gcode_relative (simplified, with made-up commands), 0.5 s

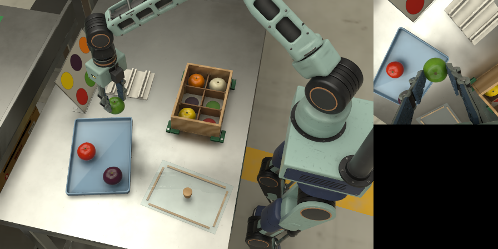R 616 48 150, 0 1 -100, -41 -91 -1, 47. Base. Camera 200 723 1174, 15 -53 -84, -96 -27 0

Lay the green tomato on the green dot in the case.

G91 G1 X-100.6 Y-58.8 Z0.1 A-0.1 B-0.1 C-6.6 S45.2
